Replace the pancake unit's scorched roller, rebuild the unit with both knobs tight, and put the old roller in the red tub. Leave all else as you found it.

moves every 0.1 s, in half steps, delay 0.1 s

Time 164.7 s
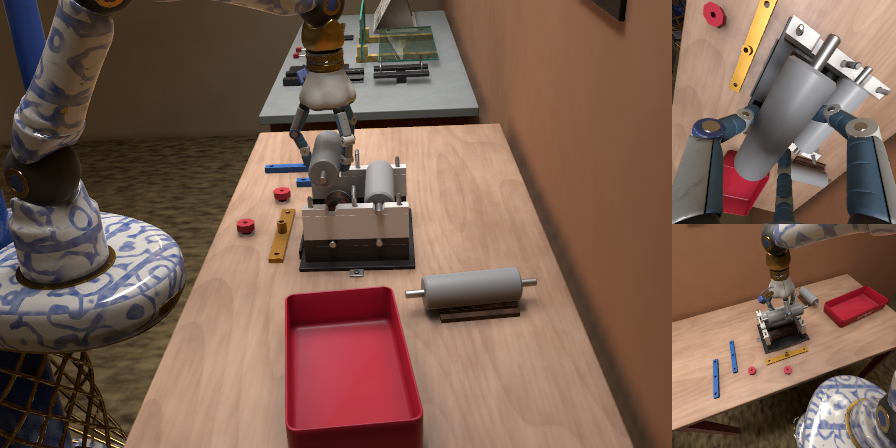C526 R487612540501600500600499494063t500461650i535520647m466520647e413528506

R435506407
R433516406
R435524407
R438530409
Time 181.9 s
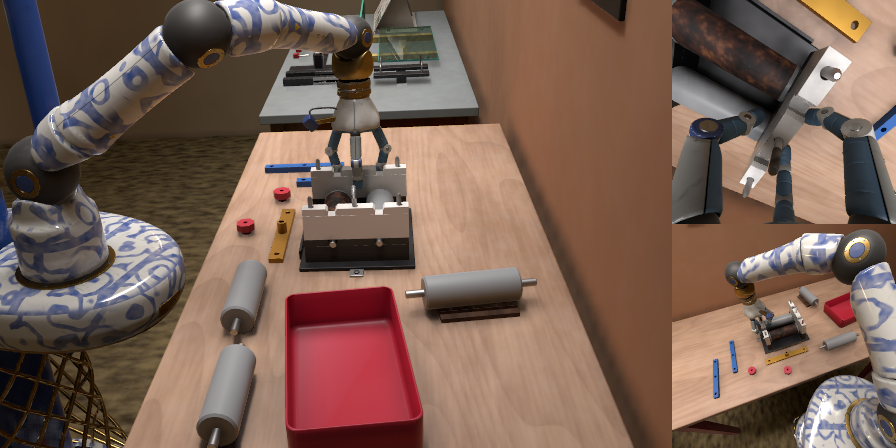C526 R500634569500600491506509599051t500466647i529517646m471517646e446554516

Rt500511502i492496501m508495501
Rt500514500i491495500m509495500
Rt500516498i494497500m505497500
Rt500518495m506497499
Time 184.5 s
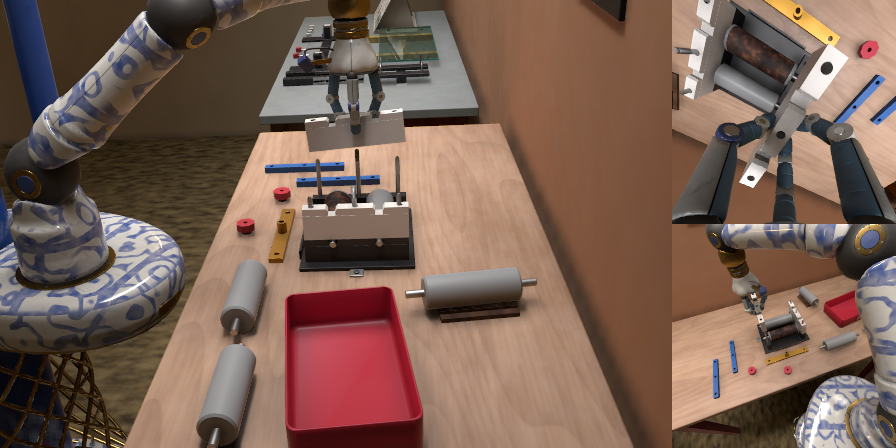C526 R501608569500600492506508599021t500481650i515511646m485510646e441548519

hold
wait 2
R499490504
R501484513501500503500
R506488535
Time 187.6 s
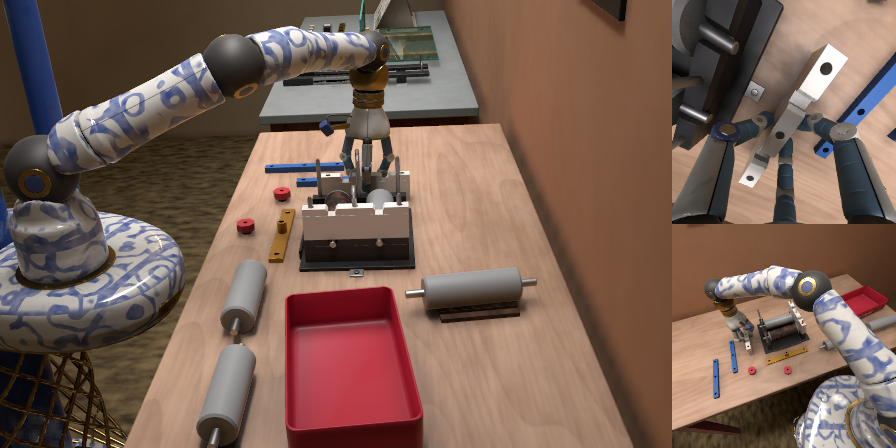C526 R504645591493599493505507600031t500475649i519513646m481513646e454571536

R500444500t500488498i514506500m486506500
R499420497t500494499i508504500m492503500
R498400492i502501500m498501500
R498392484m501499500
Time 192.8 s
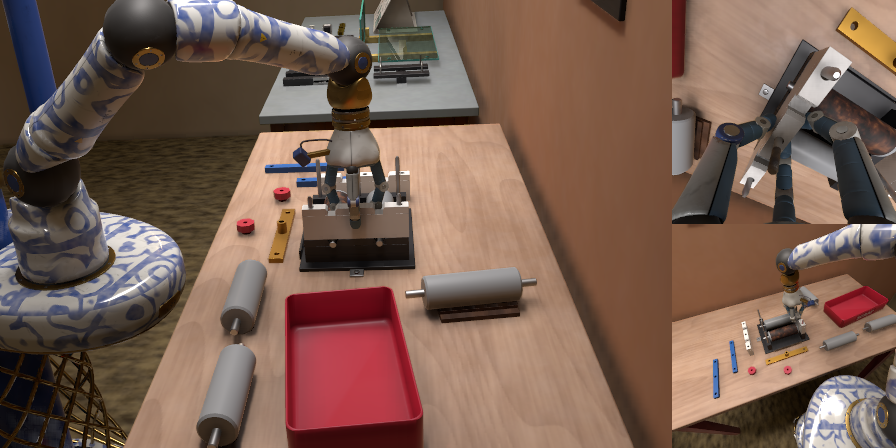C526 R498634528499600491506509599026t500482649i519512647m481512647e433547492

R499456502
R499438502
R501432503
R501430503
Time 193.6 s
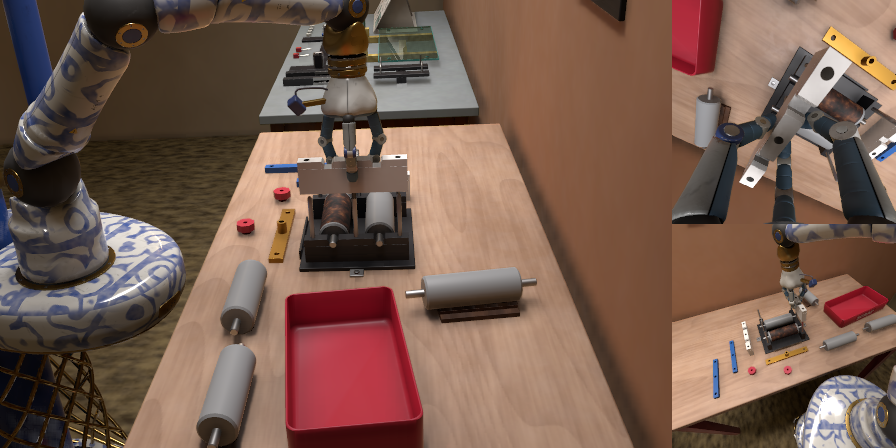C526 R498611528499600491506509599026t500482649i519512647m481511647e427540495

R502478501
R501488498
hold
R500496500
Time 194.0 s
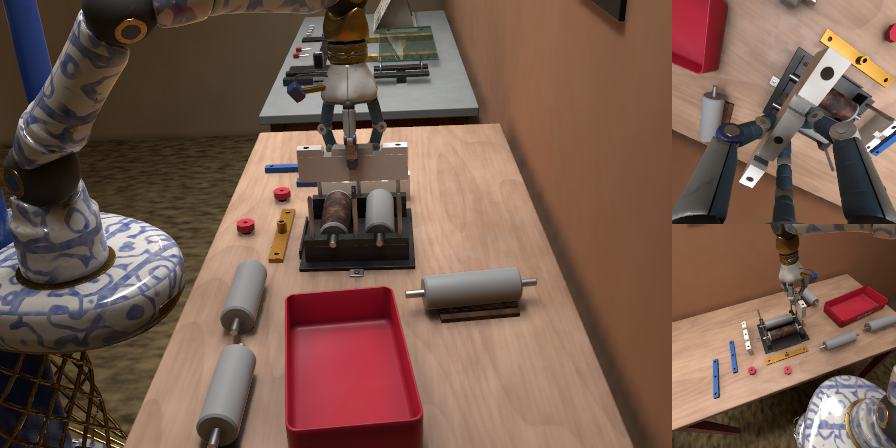C526 R498608528499600492506509599026t500482649i519512647m481511647e427540496

Re502504494
hold
hold
hold
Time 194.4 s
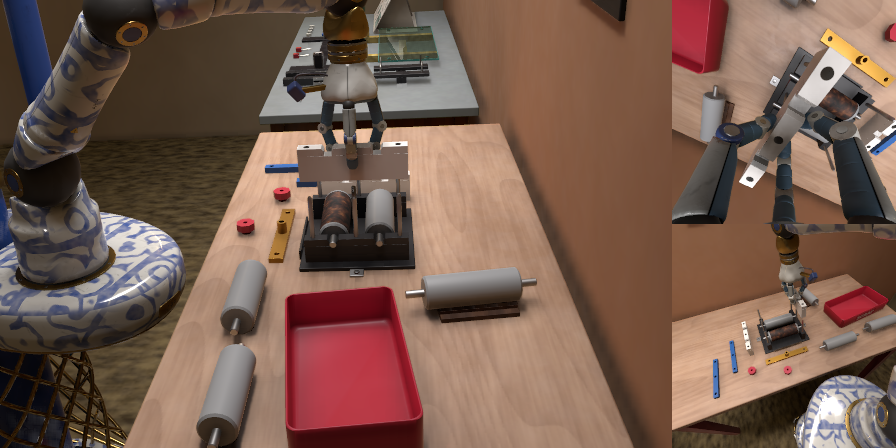C526 R498608528499600491506509599026t500482649i519512647m481511647e427540495

R498492496
R497488486
R493496467498500499500
R489512447
R486530431497500501500
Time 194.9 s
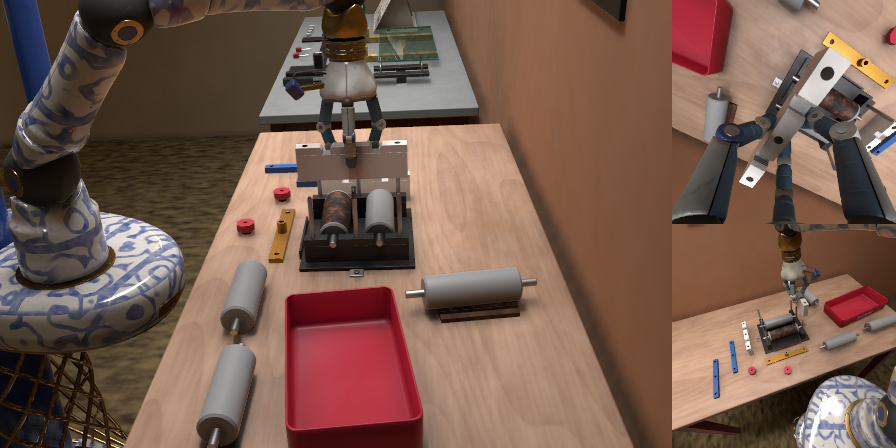C526 R497607524500600491506509599026t500482649i519512647m481511647e424539492

R484544422497500501500
R487562429
R490576443e495516463
R495586461497498501500e509524468
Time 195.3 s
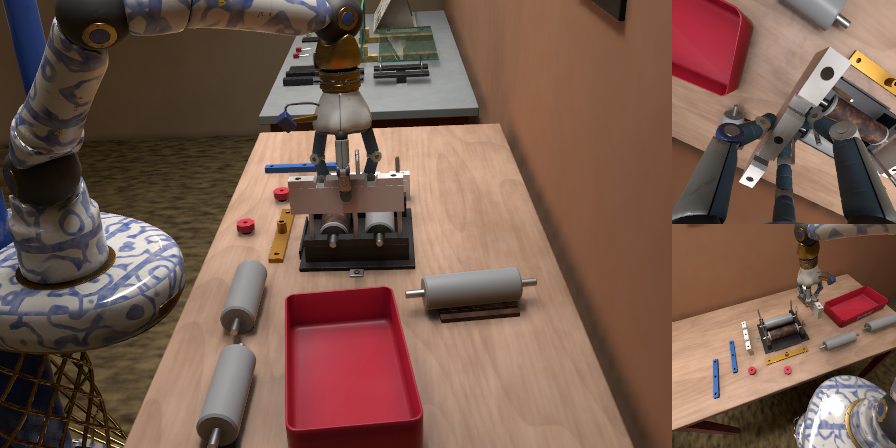C526 R494618509499599490506510599026t500482649i519512647m481511647e420540485

R496590473
R497588486
R497580493
R498562496
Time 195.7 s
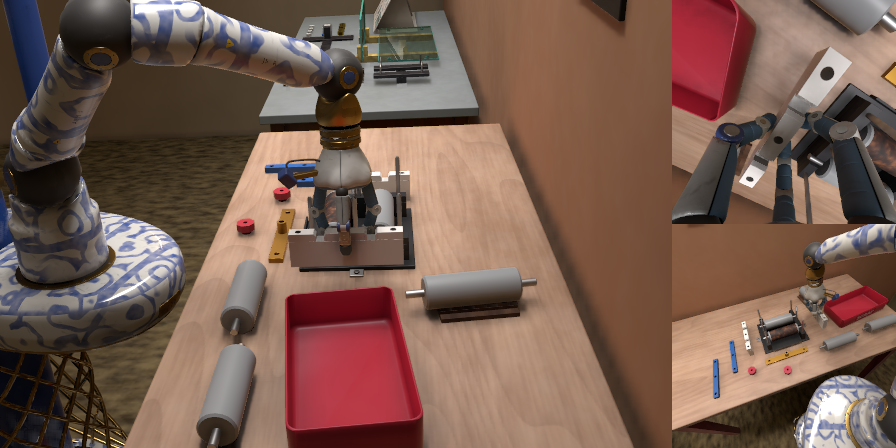C526 R493637504499599489505511599026t500482649i519512647m481511647e425546481

R498542499
R500526500
R500518500
hold
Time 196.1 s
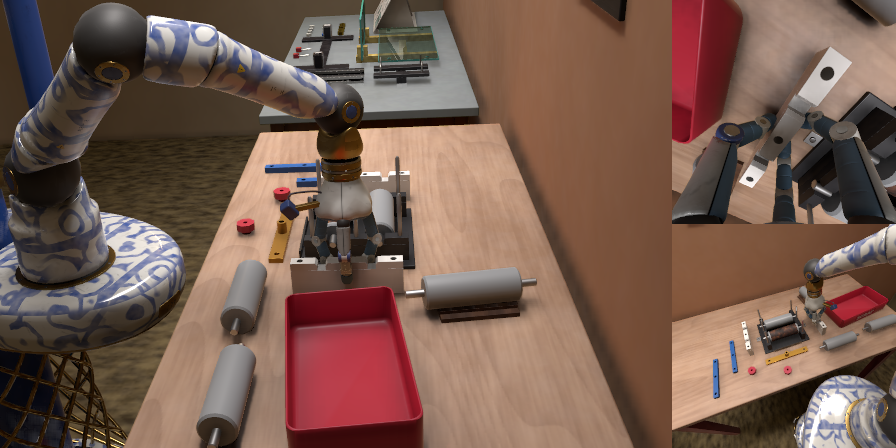C526 R493646504499599489505511599026t500482649i519512647m481511647e427548480

R499502502
hold
hold
Rt500516493i499499499m501499499
R500500500t500505498i500499500m501500500
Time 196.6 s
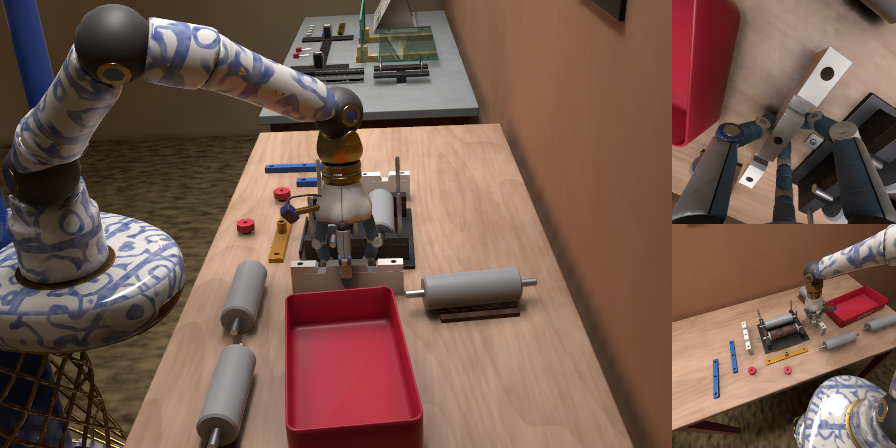C526 R493647504499599489505512599026t500482649i519513647m480512647e427548480

Rt500499500i500499500m500499500
Rt500497501i500498500m499498500
Rt500497500i501499500m498499500
Rt500498500i502500500m498500500
R500488500t500494498i505502499m495502499
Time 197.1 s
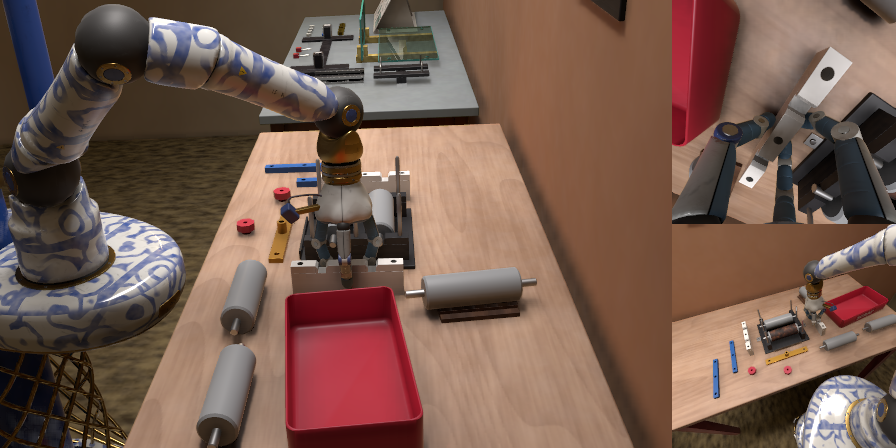C526 R493647504499599489505511599030t500479649i520514648m479513648e427548480

R500472500t500488498i510504499m491504499
R498446499t500486498i513506499m488506499e480484501
R499422502500504500500t500485499i514507500m486508500e472476506
R498404513501514498500t500485499i515508500m485509500e473466518
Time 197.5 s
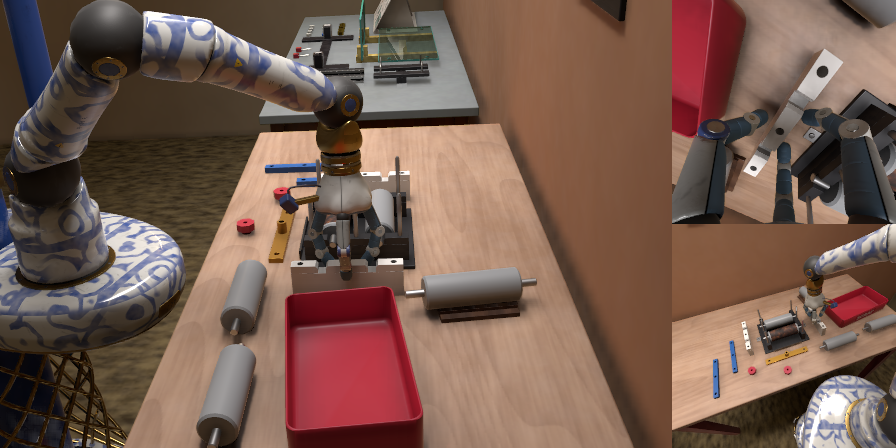C526 R493639504499599489505511599054t500466647i531518647m469518647e423545481

R499400531502530497500t500487500i513507500m487508500
R498406554503554495500t500492500i507504500m493504500
R498420573506574494500i502501500m498501500
R498436587507588493500i499499500m501499500
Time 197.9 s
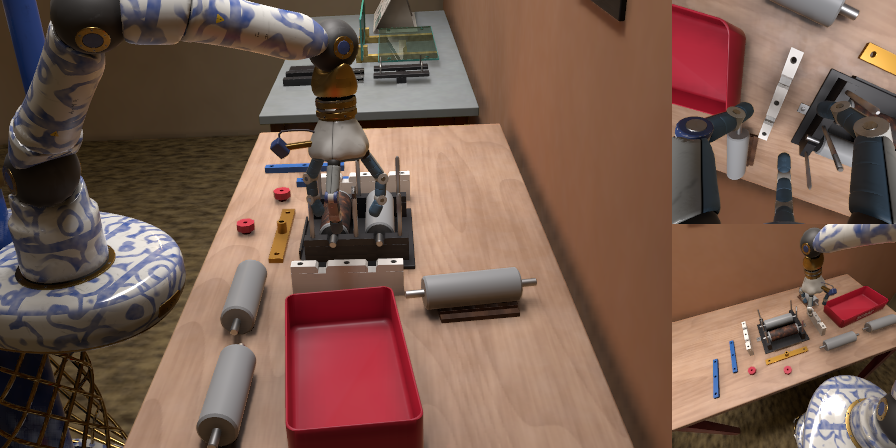C526 R493619512500600490534509594084t500451647i544525647m456526647e419537490

R498452594507596493500
R498466594507598493500e504486553
R497476592508596496500i499500500
R497492582508586496500
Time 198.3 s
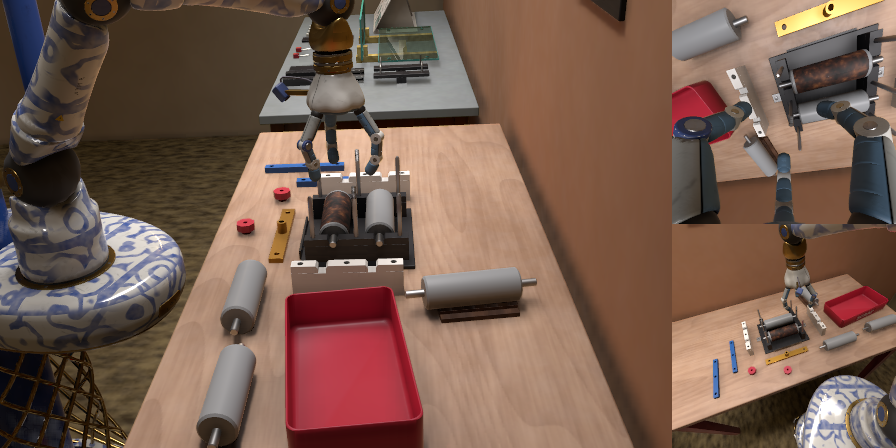C526 R492609531500600495586503551083t500451647i543524647m457525647e420533502

R497514574507576497500
R499548557506558499500
R500576540506542499500
R499584523503526499500
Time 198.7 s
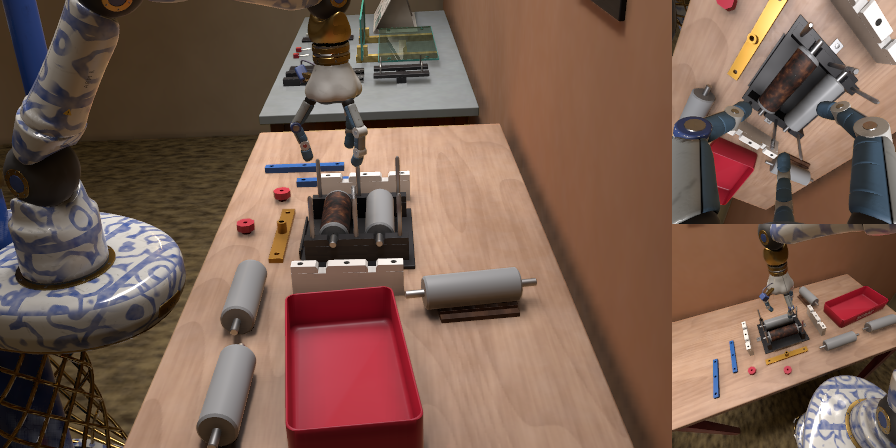C526 R492615545499600499600501504083t500451647i543525647m457525647e423534508

R498578513503514499500
R499560504
R500540500e514512493
R500522500e510508492
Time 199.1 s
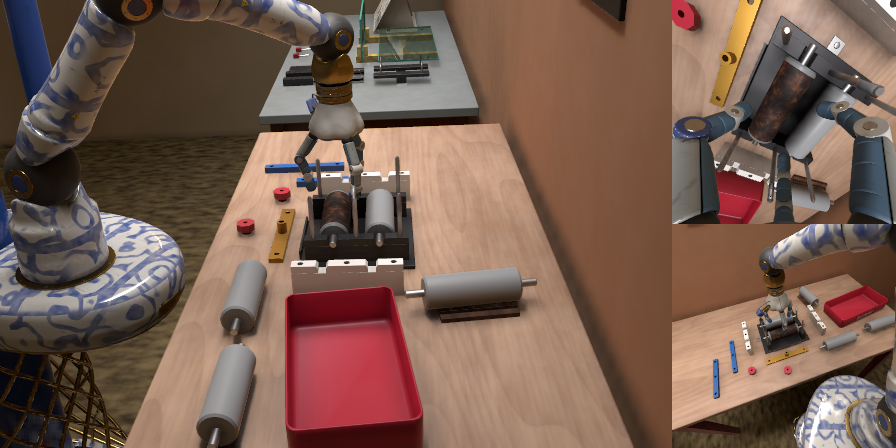C526 R492630548499600500600501494083t500451647i543525647m457525647e428537508

R500510500
R500504500
hold
hold
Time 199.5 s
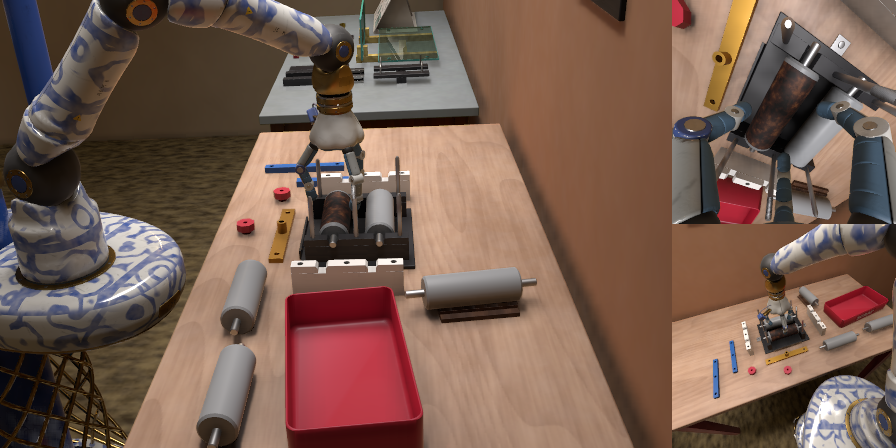C526 R492632548500600500600500494083t500451647i543525647m457525647e429538508

hold
R499508497
R499522497
R499540497
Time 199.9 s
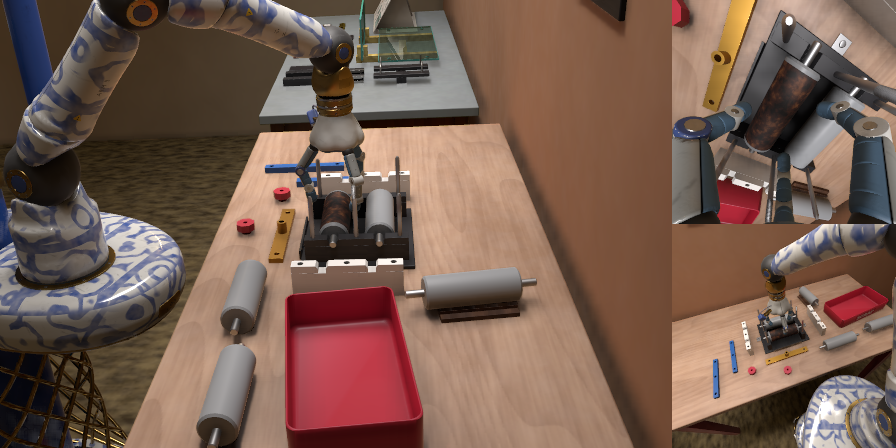C526 R492635548500600500600500494083t500451647i543525647m457525647e429538508

R501550498
R501546498
R500532500
R499516502
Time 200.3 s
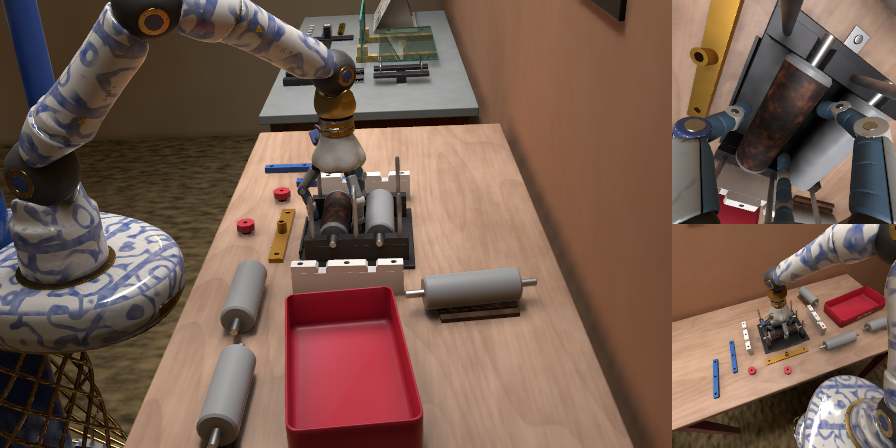C526 R492644548499600500600501494083t500451647i543525647m457525647e433541508

R500504500498502499500
hold
hold
Rt500511500i491495500m509495500
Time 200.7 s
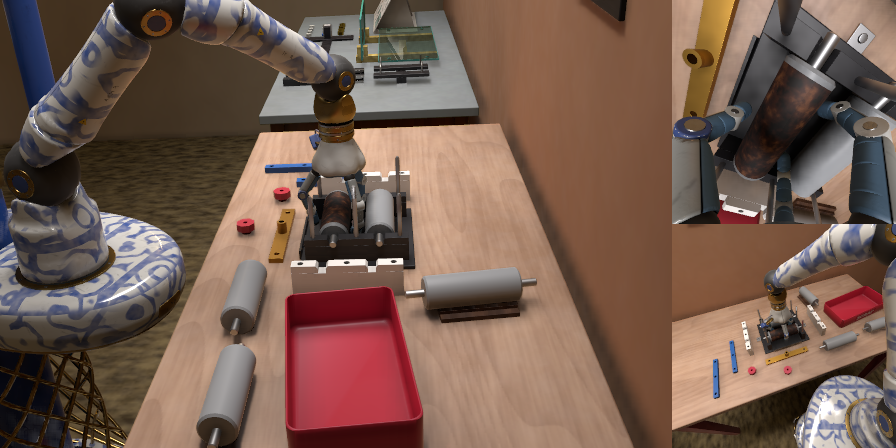C526 R492644548500600500600500493083t500451647i543525647m457525647e433541508

Rt500518501i490494500m511494500
Rt500517500
Rt500518499i495497500m507496500
Rt500520497i493495499m509493498
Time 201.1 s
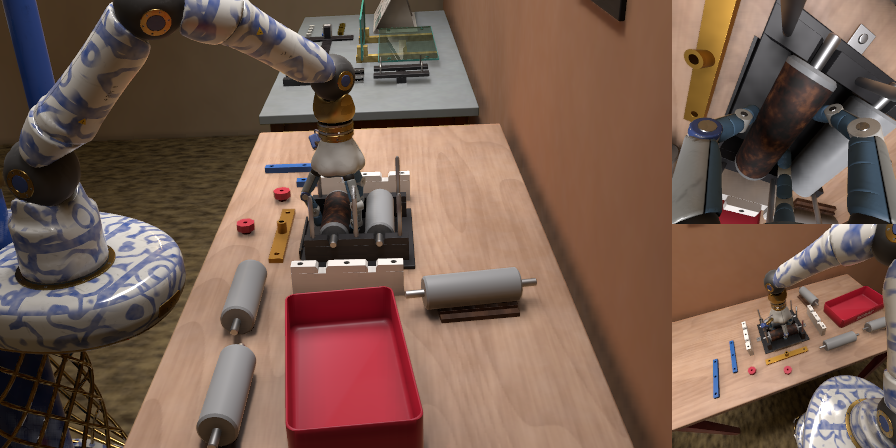C526 R491644548500600500600500493066t500461649i536522647m464522647e433541508

Ri490492498m512490497
Ri487489497m513488496
Ri487486496m513486496
Ri487485496m512485496
hold
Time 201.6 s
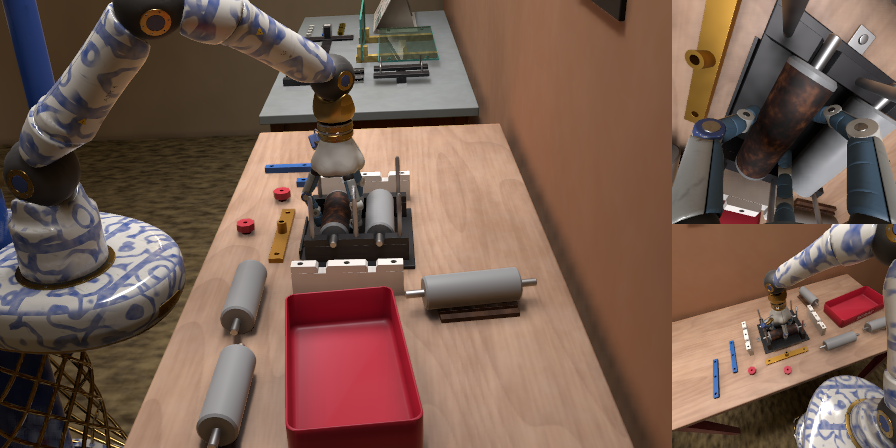C526 R492644548500600500600500493063t500461650i534520647m465521647e433541508

hold
hold
R501490498
R501478498
R500462500
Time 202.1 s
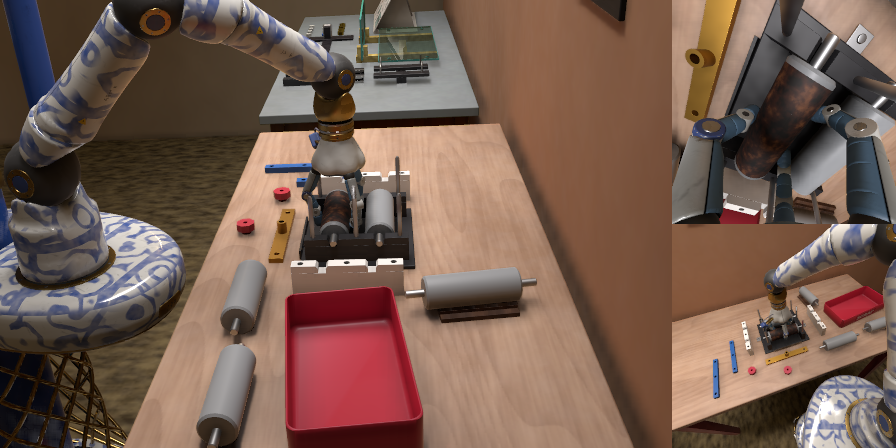C526 R492642547500600500600500493063t500461650i534520647m465520647e432540508

R500454500
R500456500
R499468502
R499482502
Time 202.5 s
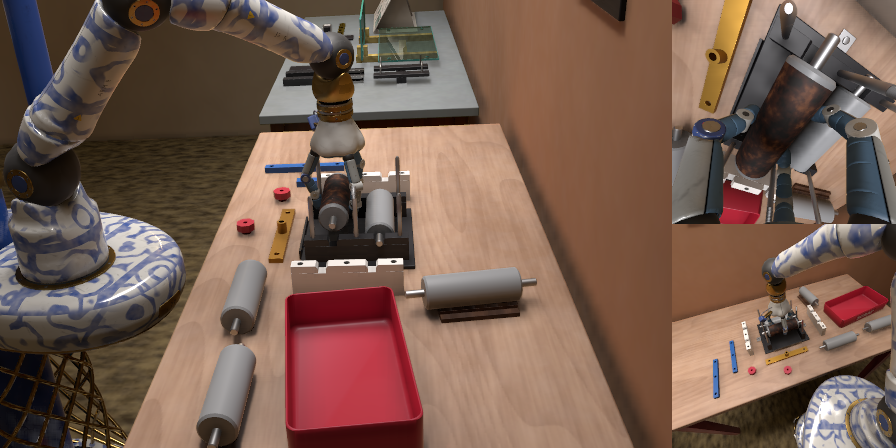C526 R492634547500600500600500493063t500461650i534520647m465520647e429538509

R500490500
hold
hold
hold
R498486499
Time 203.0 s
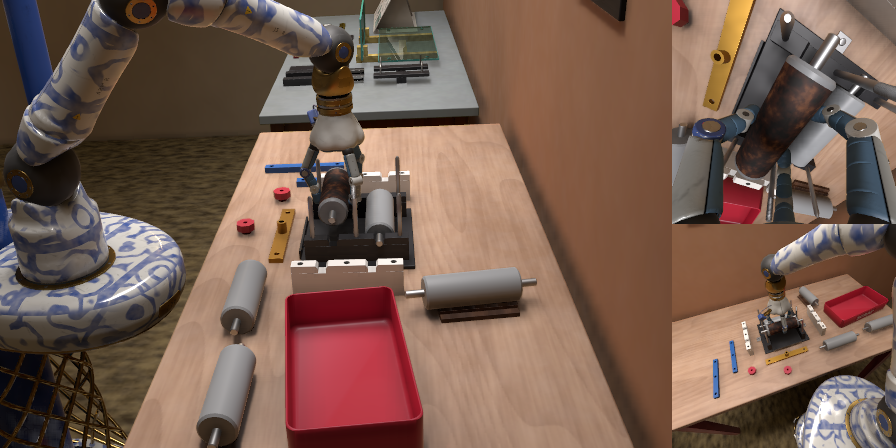C526 R492633548500600500600500493063t500461650i534520647m465520647e428537509

R498470499e490494493
R499442497
R501418496
R500398493
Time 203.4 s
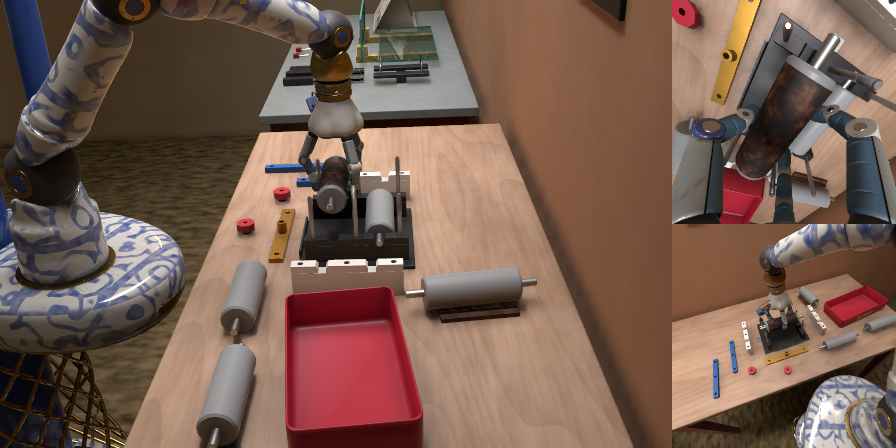C526 R492622547500600500600500493063t500461650i534520647m465520647e424534508

R499390483
R501388472500498500500
R500394460
R501416441
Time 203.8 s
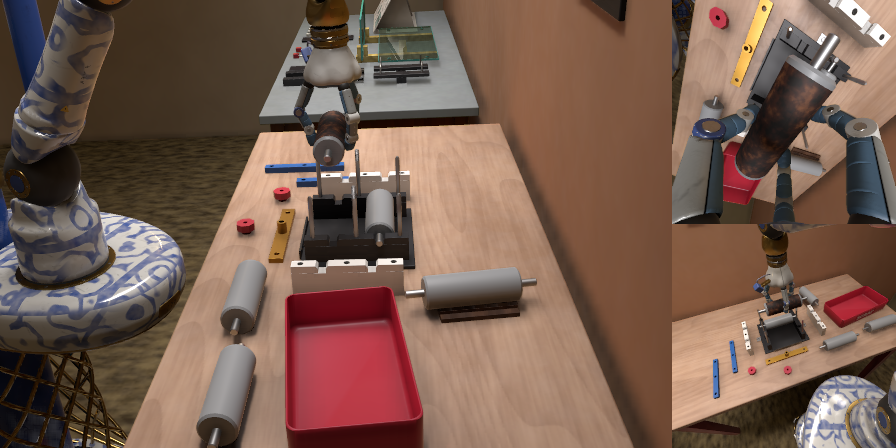C526 R492599542501600500600499494063t500461650i534520647m465520647e417530509

R501444422499498502500e482496476
R502484406499496502500
R504516395
R504536392499496502500
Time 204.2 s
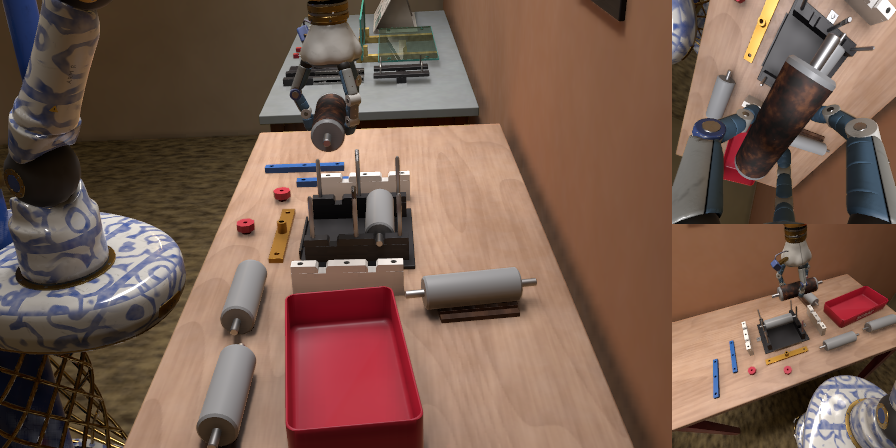C526 R492594523500600500600500496063t500461650i534520647m465520647e413529503

R504544392
R504548392500496500500
R503546394
R501546393498496499500
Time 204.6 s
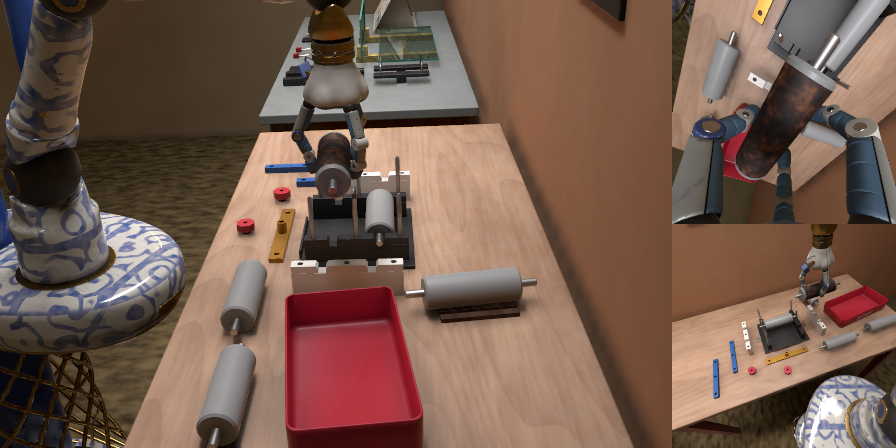C526 R493604501500600501600500499063t500461650i534520647m465520647e413531495

R501546393e503520452
R503544394497496501500
R503544394
R503544397498496499500
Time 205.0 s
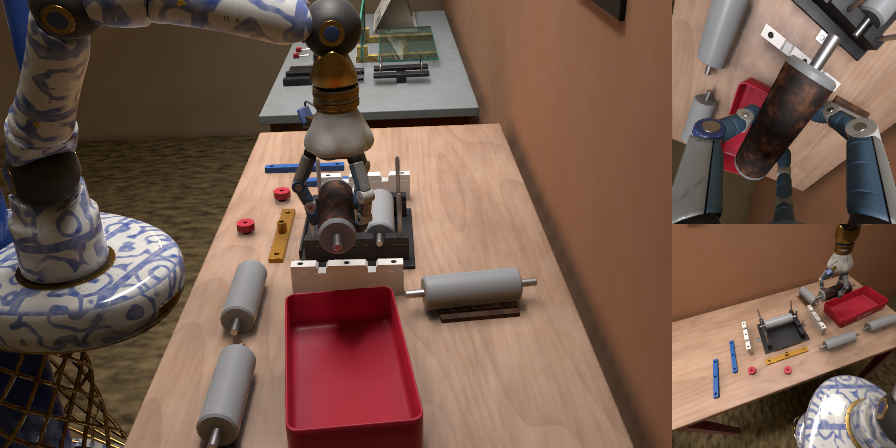C526 R494614478500600500600500502063t500461650i534520647m465520647e414536485

R503544397
R502544398500498500500
R503542401499498502500
R503536416497496501500
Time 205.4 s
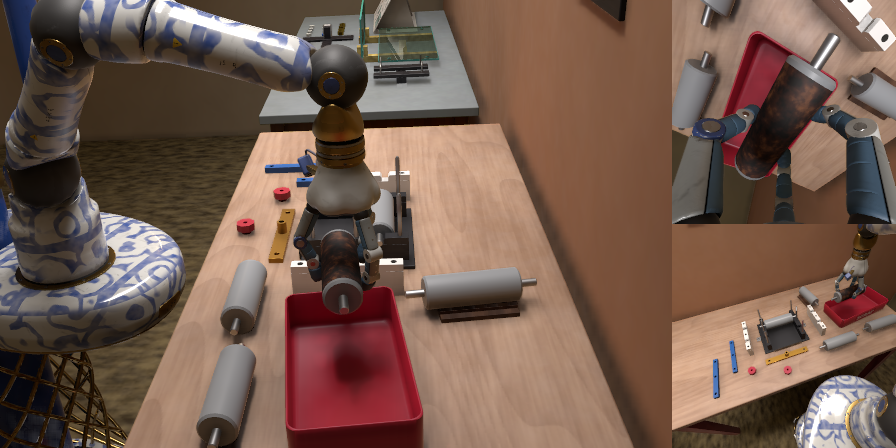C526 R494623457499600500600500504063t500461650i534520647m465520647e417544475

R501528433
R501518455
R500510471
R500506486
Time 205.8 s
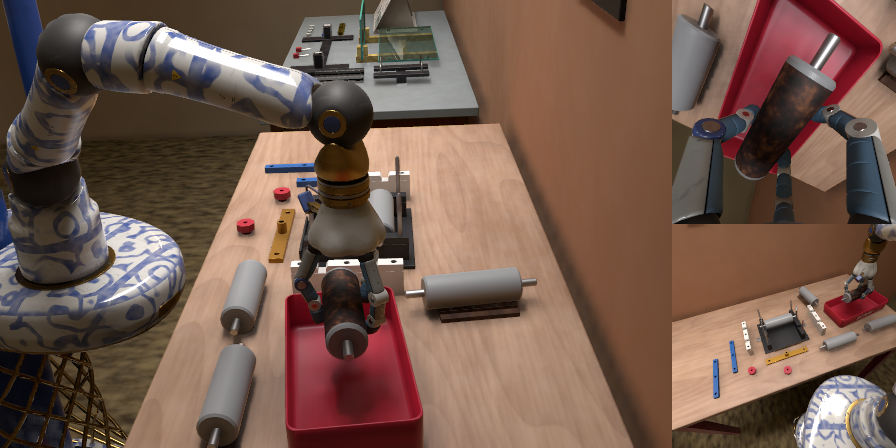C526 R495628446500600499600500505063t500461650i534520647m465520647e419549471

R500502493
hold
hold
hold
hold
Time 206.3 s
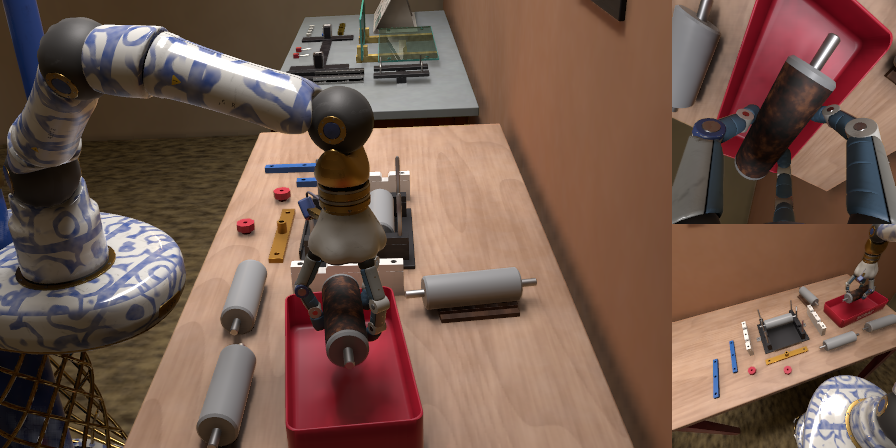C526 R495628445500600499600500505063t500461650i534520647m465520647e419550471

R502506494e498510489
R502514487e500514486
R502526482
R501536484
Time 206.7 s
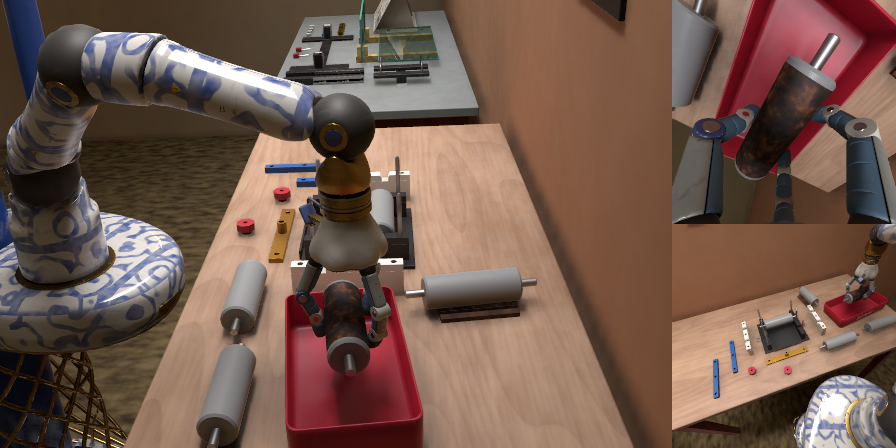C526 R495631443500600499600500505063t500461650i534520647m465520647e419552468

R500552488
R500562493
R501558498
R500544500
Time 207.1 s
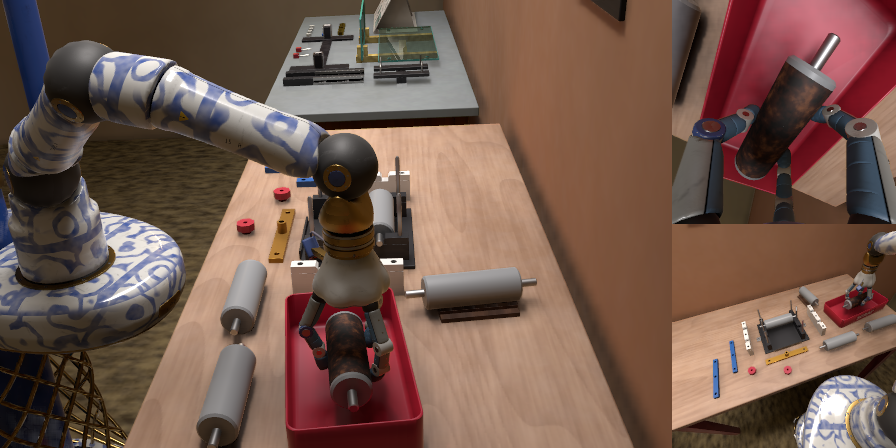C526 R495643441500600499600500505063t500461650i534520647m465520647e421557466

R499530502
R500520500
R500508500
hold
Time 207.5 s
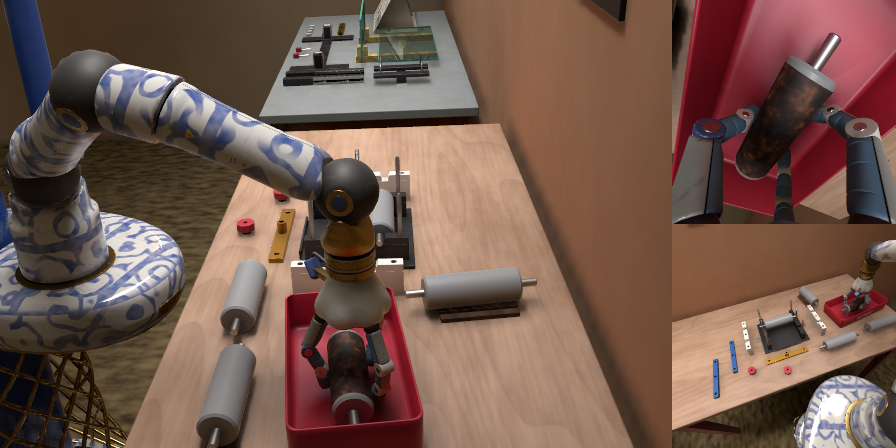C526 R495648441500600499600500505063t500461650i534520647m465520647e422558465

hold
Rt500515497i499499500m502499500
Rt500505499m501500500
R500500500t500499500i500499500m500499500
Rt500497500i500498500m499498500
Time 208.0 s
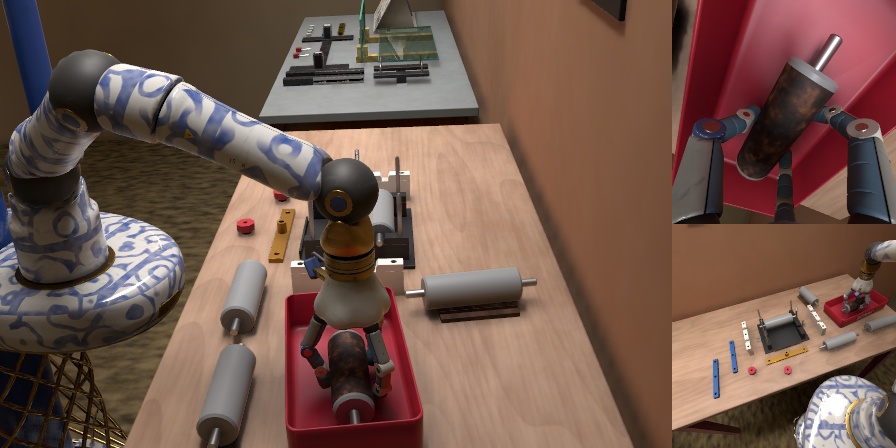C526 R495648441500600499600500505066t500460650i535522647m464523647e422558465

Rt500497500i501499500m498499500
R500498500t500498500i502500500m498500500
R500490500t500495499i505502500m495502500
R500476500t500491497i510505499m491505499
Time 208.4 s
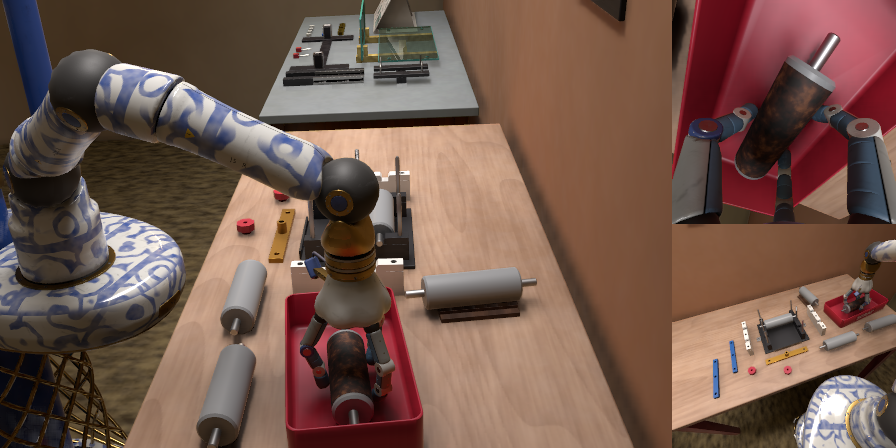C526 R495647441500600499600500505071t500456650i537522647m462522647e422558465

R500456500t500492497i510505499m490505499
R499442502t500496498i506503499m495503499
R504446508501506498500t500500499i501500500m499500500
R516456515499514497500i498498500m502499500
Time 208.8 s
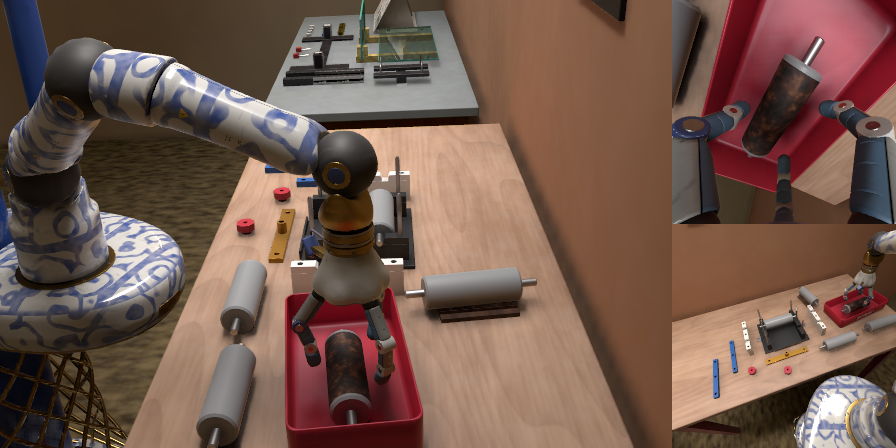C526 R495637442500600499600500503088t500449647i545526646m454527646e420554467

R533468534499532497500t500501500m503498500
R550474552498552496500t500501500i498499500
R563482568499566494500e543502540
R571490578497572493500e548508544
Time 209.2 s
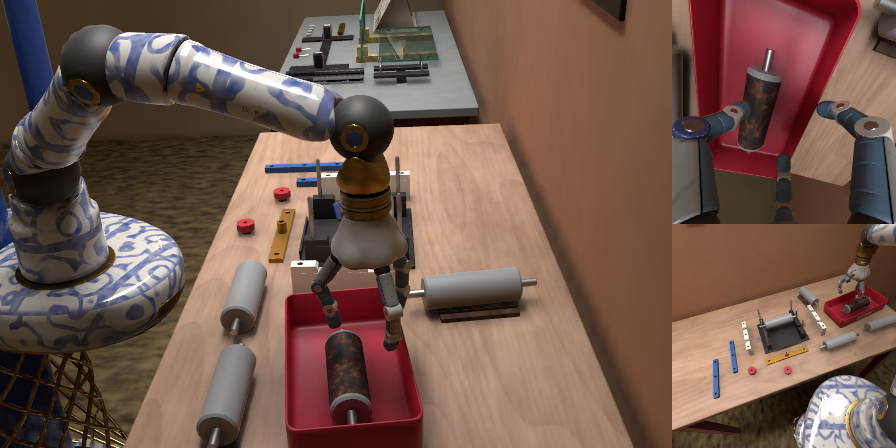C526 R505631452502600497595497470083t500450647i543525647m457525647e427553474

R573496579498574492500
R574496580499576490500
R575498578499576490500
R574502577499574490500
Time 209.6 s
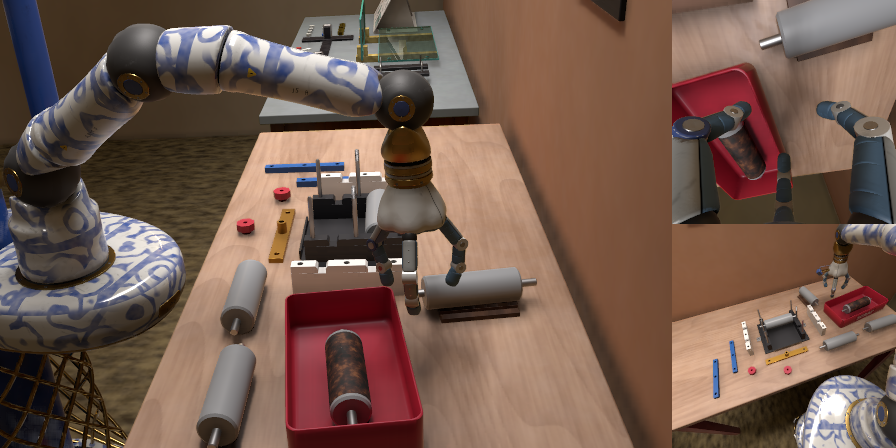C526 R521631468505600494566492425083t500450647i543525647m457525647e438556485

R570504575500572488500
R565506569500566488500
R554508557501554491500
R541512544503542492500
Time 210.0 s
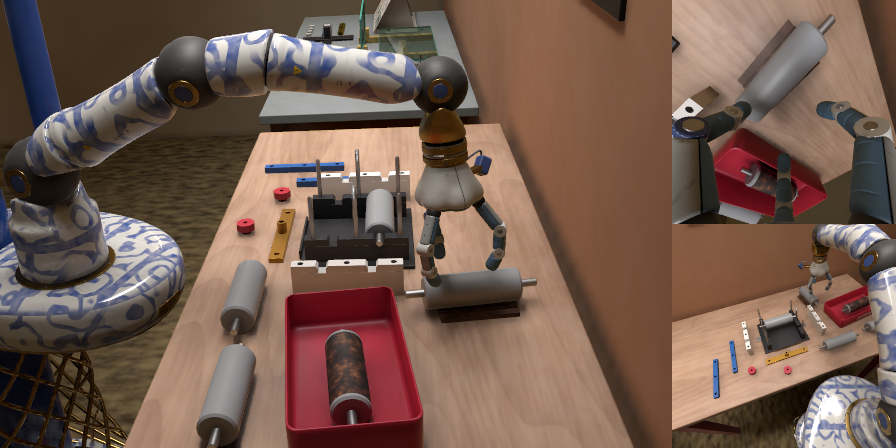C526 R534632482508599491524489403083t500450647i543525647m457525647e448565497

R526512529502528494500
R516510515501516496500
R507508507499508497500
R503504502
